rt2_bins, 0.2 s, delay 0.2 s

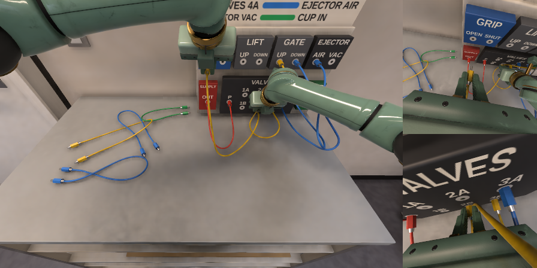R 715 -224 880, 58 -1 -81, -2 -100 0, 12. L 612 -17 1090, 58 -5 -82, -9 -100 0, 13. Base. Head 0 46. Camera 183 0 1287, 70 0 -72, 0 -100 0

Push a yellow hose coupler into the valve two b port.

0 125 127 127 127 130 127 255 128 128 128 128 128 128 255 128 128 128 128 128
